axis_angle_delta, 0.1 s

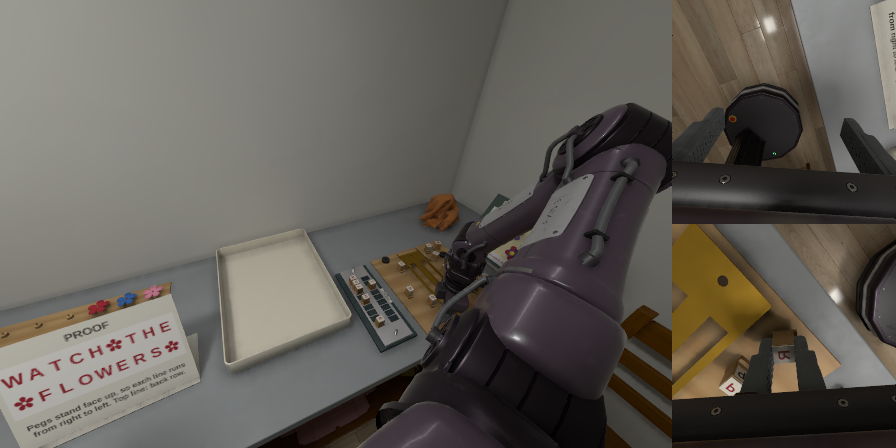R 169 -609 35, 0 0 -100, -47 88 0, 19. L 444 267 292, 0 0 -100, 67 -75 0, 110. Base. Camera 112 -68 667, 54 -61 -58, -75 -66 0

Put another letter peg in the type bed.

right position: 0.0 0.0 0.3; rotation: -0.44 -0.90 0.02 0.1; gripper: 0.0
left position: 0.0 0.0 0.0
base: 0.0 0.0 0.0
